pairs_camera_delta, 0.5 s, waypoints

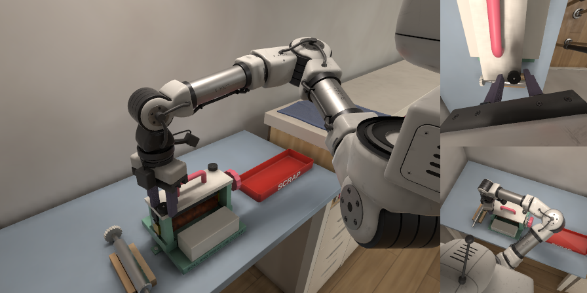R -123 128 588, 0 87 49, 83 28 -49, 42. Base. Camera 555, 0 -87 -50

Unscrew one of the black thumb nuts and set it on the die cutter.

position x=+0 y=+0 z=+0 rotation rx=+0.0 ry=-0.1 rz=+0.0 grip=-41 | base forward=+0 left=+0 turn_left=+0.0
